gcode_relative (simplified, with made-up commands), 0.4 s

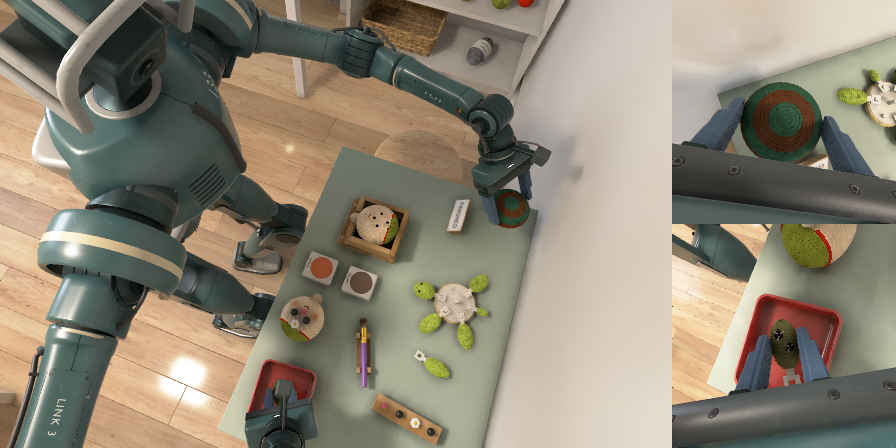R 278 -342 62, -22 49 -84, 92 38 -3, 28. L 668 90 102, 45 -42 -79, -69 -72 -1, 82. Base. Camera 385 -348 946, -7 37 -93, 99 17 0

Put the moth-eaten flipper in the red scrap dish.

T1 G91 G1 X-0.7 Y0.7 Z-5.7 A0.0 B0.0 C0.0 S21.9
T2 G91 G1 X0.0 Y0.0 Z0.0 A0.0 B0.0 C0.0 S73.1
